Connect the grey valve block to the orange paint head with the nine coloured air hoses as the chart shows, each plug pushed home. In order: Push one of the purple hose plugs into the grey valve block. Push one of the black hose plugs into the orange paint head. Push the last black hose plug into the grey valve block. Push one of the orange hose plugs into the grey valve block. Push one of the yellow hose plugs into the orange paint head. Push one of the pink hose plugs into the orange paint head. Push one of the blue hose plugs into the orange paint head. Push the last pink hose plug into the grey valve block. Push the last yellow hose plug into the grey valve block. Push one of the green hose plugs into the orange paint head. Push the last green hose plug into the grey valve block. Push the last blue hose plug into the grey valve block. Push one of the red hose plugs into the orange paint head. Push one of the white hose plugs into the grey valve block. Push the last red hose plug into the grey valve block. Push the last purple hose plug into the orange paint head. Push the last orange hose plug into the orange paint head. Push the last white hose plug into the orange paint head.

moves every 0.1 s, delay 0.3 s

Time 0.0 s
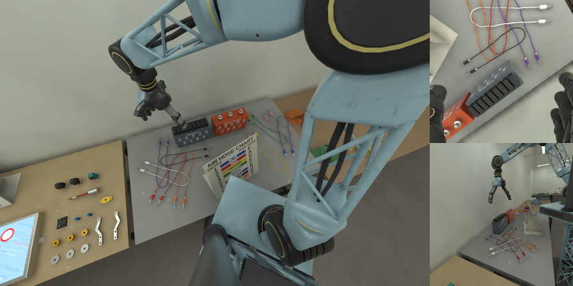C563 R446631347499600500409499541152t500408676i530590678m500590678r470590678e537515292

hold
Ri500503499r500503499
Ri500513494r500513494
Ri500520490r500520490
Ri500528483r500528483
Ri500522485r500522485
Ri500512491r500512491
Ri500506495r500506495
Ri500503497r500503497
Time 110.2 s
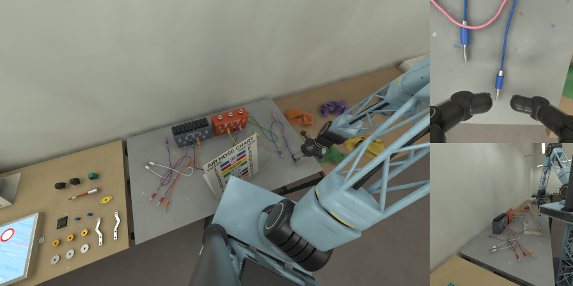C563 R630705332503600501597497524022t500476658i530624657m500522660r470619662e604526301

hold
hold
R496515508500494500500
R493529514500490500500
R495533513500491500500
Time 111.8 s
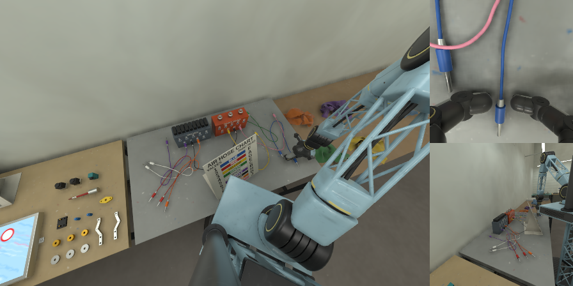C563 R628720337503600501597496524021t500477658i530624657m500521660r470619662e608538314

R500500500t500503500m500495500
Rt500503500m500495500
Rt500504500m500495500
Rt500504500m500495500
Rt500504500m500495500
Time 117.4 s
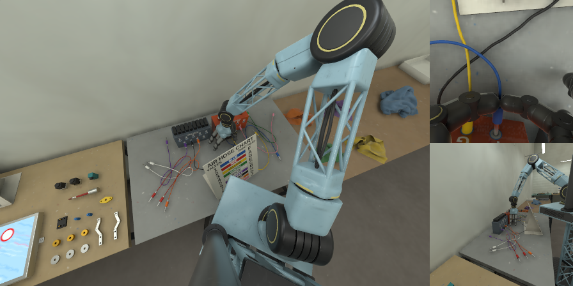C563 R517712367500600503412501452000t500485658i530594676m500508660r470598675e573546336

R494499512505495503500
R493499516
R492499518
R495500515
R495500513
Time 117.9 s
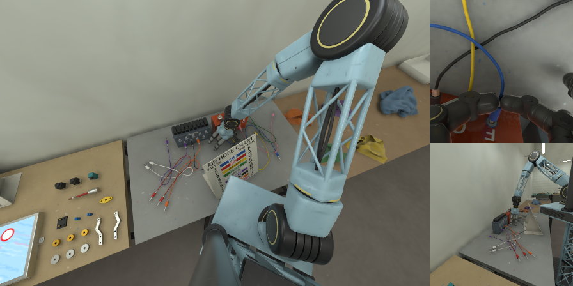C563 R516712371492599514418501443001t500484659i530594676m500509659r470598675e570542333

hold
R497500508
R499500502
R500500499
hold
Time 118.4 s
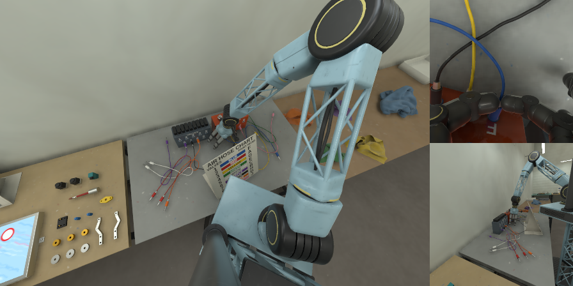C563 R515712372493599514417502444001t500485659i530594676m500509659r470598675e569542334

hold
Rt500508495m500490495r500499500
hold
hold
Rr500498501
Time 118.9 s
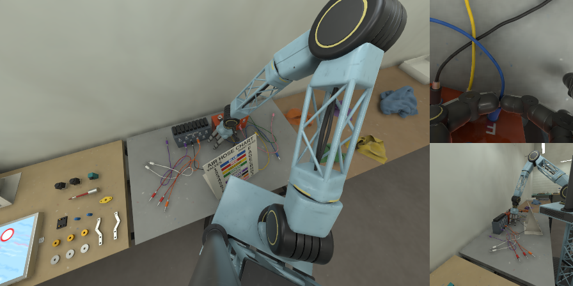C563 R516711372492599515418502443001t500485659i530594676m500509659r470597676e569542332

hold
Rt500505496i500507497m500494497r500505497
Rt500498497i500516491m500504499r500517491
Rt500492499i500522487m500512500r500523486
Rt500491500m500514501
Rt500491501i500513490m500510501r500509493
Rt500492501i500510492
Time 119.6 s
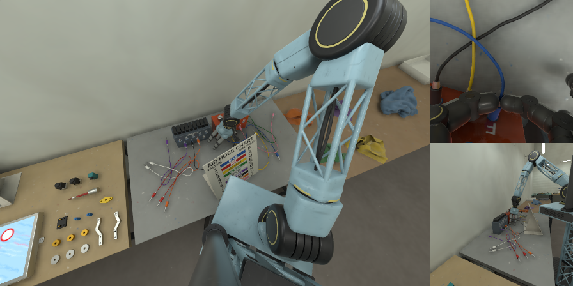C563 R516711372492599515418502443003t500484659i530604671m500510659r470607671e569542333

Rt500493500m500501500r500505496
R501502500r500505495
Rr500505496
Rr500504496
hold
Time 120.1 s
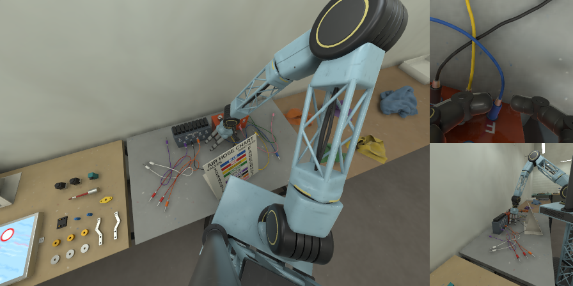C563 R515711372492599515418502443024t500475657i530624657m500522660r470620661e569542332

R501500500499501500500t500499502r500505496
R503488496496505498500r500503497
R506473490492509496500t500500502r500504496
R511459489489512494500t500502500r500501499
R518452493486513493500t500503500r500501499
R528452500485512494500e538493483
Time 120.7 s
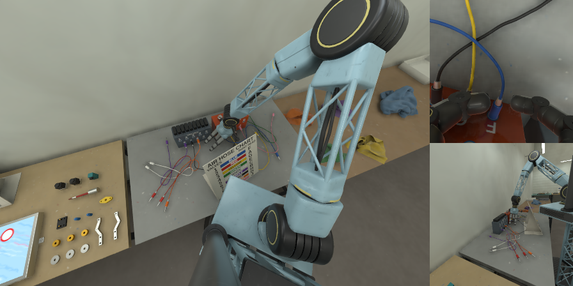C563 R516708370495599512416502446025t500473658i530625657m500522660r470623658e573540330

R543460508487510496500e541496484
R556471514491507498500e540498483
R562481517495505499500e537499483
R564488518497504499500e535500483
R566492519499504500500e534502484
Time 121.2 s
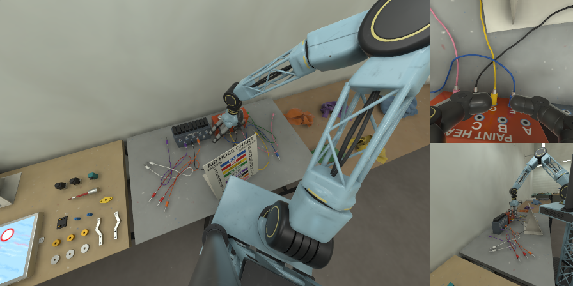C563 R531687370504600492407501463022t500476658i530625657m500522660r470625657e591535320

R566495521501504500500e532504485
R565497523502505500500
R563500525502506501500
R561503528502508501500
R559507533503511501500
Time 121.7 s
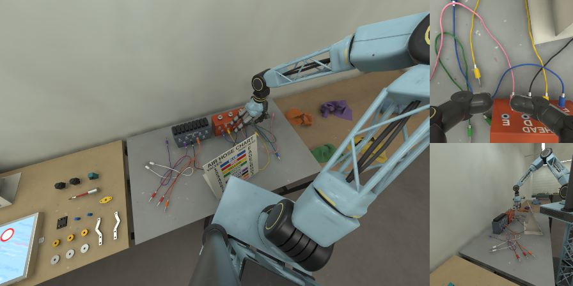C563 R564681380503599489405499470022t500476658i530625657m500522660r470625657e609536312

R553513538503515500500
R547520543504518500500
R539528547504521500500
R532533548504523500500e510536528
R525537547504523500500
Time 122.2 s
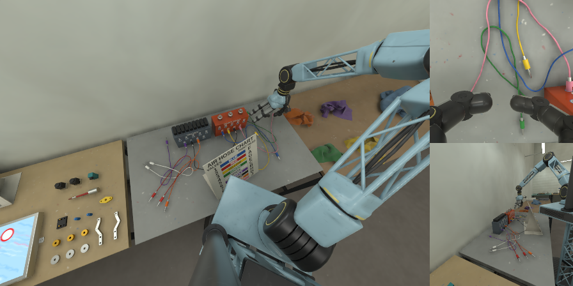C563 R594685396499600493401498489022t500476658i530625657m500522660r470625657e621546314

R518537542504520499500
R511533532504515499500
R505525521503510499500
R502514509
hold
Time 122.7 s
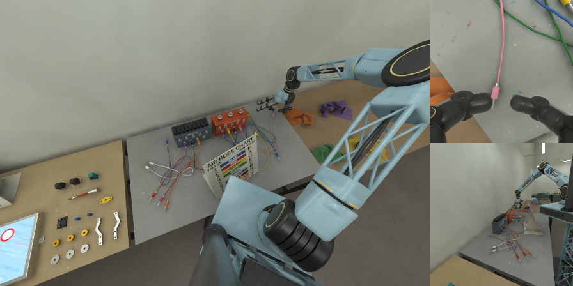C563 R608702419496600498404497526022t500476658i530625657m500522660r470625657e624565329

R499499500
hold
R499505497501501500500
R498518487501503500500
R498528482501503500500
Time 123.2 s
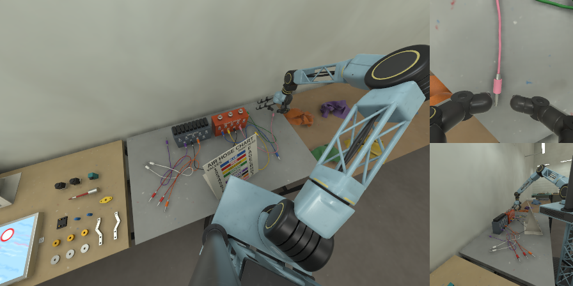C563 R610707423497600500405497532022t500476658i530625657m500522660r470625657e623568331

R498529487501502500500
R499522495
R499511499
hold
hold
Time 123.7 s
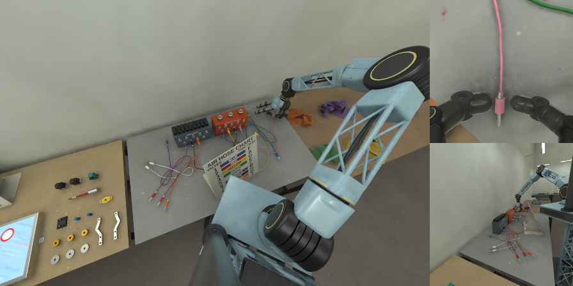C563 R609718417497600502407496536022t500476658i530625657m500522660r470625657e624570332

hold
Rt500502500m500497500
Rt500504500m500495500
R499499500t500505499
Rm500495500
Rt500504499m500495500
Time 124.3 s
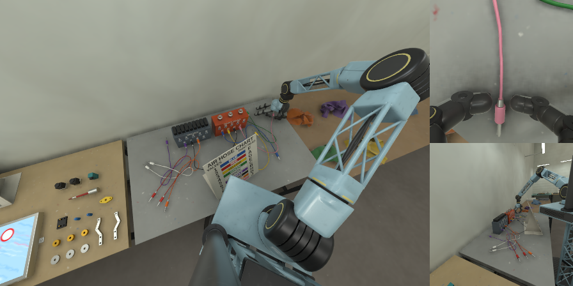C563 R609719417497600502407496536019t500477658i530625657m500519660r470625657e624570332

R500500499t500503500m500495500
Rt500503500m500495500
Rt500504500m500495500
Rt500504500m500495500
Rt500504500m500496500
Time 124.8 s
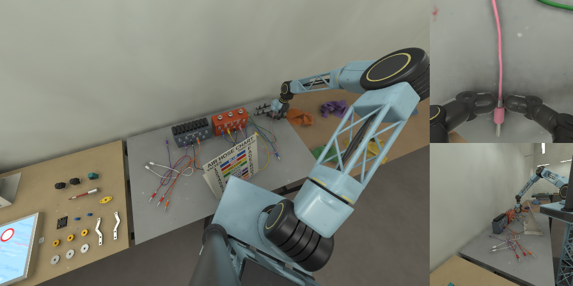C563 R608719417497600502407496535007t500482658i530625657m500512660r470625657e623570332

R500497500t500500499m500499499
R500492499t500501498i500498502m500496497r500498502
R497481493500498500500t500502498i500493506m500495497r500493506
R492471484500496501500t500504498i500493506m500494497r500493506
R485461472499493501500i500492506m500494497r500492506e503467473
